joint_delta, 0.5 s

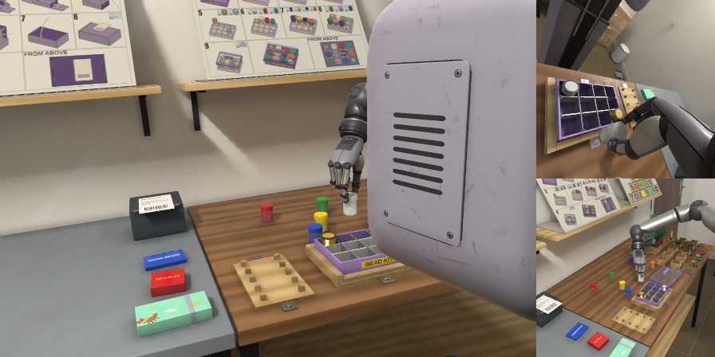R joints 115 56 44 84 -34 -73 -105, 458 -234 109, 0 -1 -100, -34 94 -1, 16, tips 13 19 105, 13 56 105, 5 38 54, -8 35 49. Torso joints 764. Base. Camera -136 309 367, 83 -50 -26, -53 -85 -7

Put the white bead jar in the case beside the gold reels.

R498482499577479518477485t500508499i501493499m500500500r500500500 B500500500
